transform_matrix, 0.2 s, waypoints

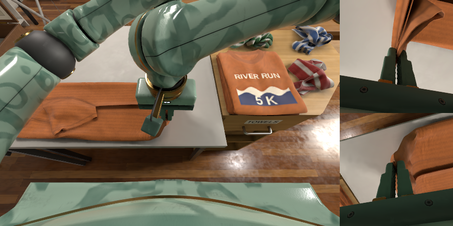R 336 9 916, 0 2 -100, 1 100 2, 5. L 543 10 916, 1 3 -100, 1 100 3, 5. Base. Head 0 63. Camera 178 0 1241, 45 0 -89, 0 -100 0
right matrix: -1.000 0.014 -0.001 0.336 0.014 1.000 0.016 0.009 0.001 0.016 -1.000 0.916; gripper: 0.005
left matrix: -1.000 0.008 0.013 0.543 0.008 1.000 0.027 0.010 -0.013 0.027 -1.000 0.916; gripper: 0.005
base: 0.000 0.000 0.000
head: 0.002 1.099

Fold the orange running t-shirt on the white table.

right matrix: -1.000 0.014 -0.001 0.336 0.014 1.000 0.012 0.026 0.001 0.012 -1.000 0.929; gripper: 0.007
left matrix: -1.000 0.008 0.012 0.544 0.008 1.000 0.018 0.027 -0.012 0.018 -1.000 0.930; gripper: 0.007
